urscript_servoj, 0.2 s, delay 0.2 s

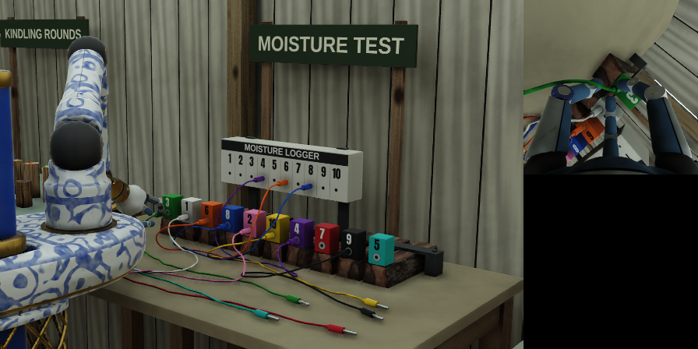R joints -47 51 -2 122 42 -50 -11, 520 284 851, 83 10 -56, 54 17 83, 25, tips 0 -22 147, 17 10 147, -17 10 147. Torso joints 564. Base. Camera -921 -1345 1364, 75 64 -18, 65 -76 1
servoj([-0.8242, 0.8930, -0.0283, 2.1220, 0.7413, -0.8710, -0.1902])
rq_move(210)
set_thumb([0.000, -0.022, 0.147])
set_index([0.017, 0.010, 0.147])
set_middle([-0.017, 0.010, 0.147])
set_torso([0.564])
set_base([0.000, 0.000, 0.0000])

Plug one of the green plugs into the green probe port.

servoj([-0.9282, 1.0245, -0.0472, 2.0861, 0.8565, -1.1279, -0.1578])
rq_move(235)
set_thumb([0.000, -0.013, 0.147])
set_index([0.010, 0.006, 0.147])
set_middle([-0.011, 0.006, 0.147])
